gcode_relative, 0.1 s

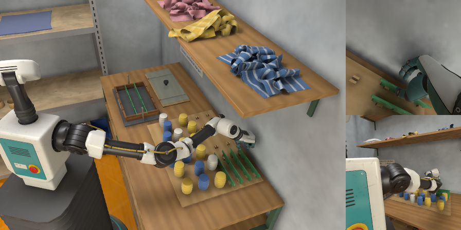R 381 -830 82, 6 -10 -99, 53 -84 11, 28, tips 15 25 124, 24 70 125, 6 66 125, -10 40 66, -21 39 60. Base. Camera -634 -690 1116, 74 16 -65, 22 -98 0

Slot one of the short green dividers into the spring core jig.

G91 G1 X1.2 Y-0.6 Z-10.1 A0.0 B0.0 C0.0 S20.3
M100 (thumb) 0.6 1.4 0.2
M100 (index) 0.0 -1.7 0.0
M100 (middle) 0.0 -1.8 -0.2
